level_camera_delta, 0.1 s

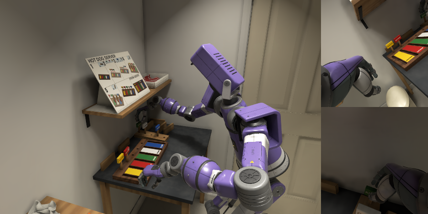R -182 658 1500, -26 93 -26, -89 -13 44, 23, tips 15 28 125, 22 66 125, 4 66 126, -12 66 121. L -62 650 758, -23 97 11, 88 26 -39, 25, tips 15 -27 124, 21 -67 125, 4 -67 126, -13 -67 122. Base. Camera 792, -1 34 94, 100 2 0

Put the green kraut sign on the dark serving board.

R500500502500501500500t500500500i500500500m500500500r500500500 L500500500500500500501t500500500i500501500m500500500 B500500500
